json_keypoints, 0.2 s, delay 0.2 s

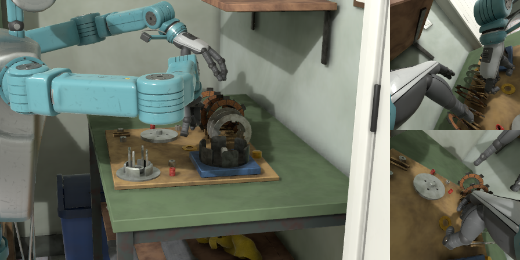R 549 -143 51, 0 0 -100, 67 74 0, 30, tips 16 16 107, 16 78 107, 6 44 74. L 624 -64 176, 15 -21 -97, -53 80 -26, 96, tips 15 12 123, 21 -106 124, 4 -106 125. Base. Camera -154 -1614 561, 42 86 -29, 90 -44 1
{"right": {"points": [549.3, -142.8, 170.7, 532.2, -161.7, 50.8, 565.7, -124.4, 50.6], "thumb": [16.2, 15.7, 107.0], "index": [16.3, 78.0, 107.2], "middle": [6.0, 43.5, 74.3]}, "left": {"points": [606.6, -38.9, 292.1, 593.2, -17.7, 161.2, 655.2, -111.0, 191.1], "thumb": [15.2, 12.0, 123.1], "index": [21.2, -105.7, 124.2], "middle": [4.1, -106.2, 125.3]}, "base": [0.0, 0.0, 0.000]}

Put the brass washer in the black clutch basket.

{"right": {"points": [549.5, -143.5, 155.8, 532.8, -161.9, 35.8, 566.0, -124.6, 35.9], "thumb": [16.2, 15.7, 106.6], "index": [16.3, 78.1, 107.2], "middle": [6.1, 43.5, 73.7]}, "left": {"points": [606.2, -38.5, 292.3, 592.9, -17.4, 161.4, 655.1, -110.6, 191.4]}, "base": [-0.2, 0.0, 0.000]}
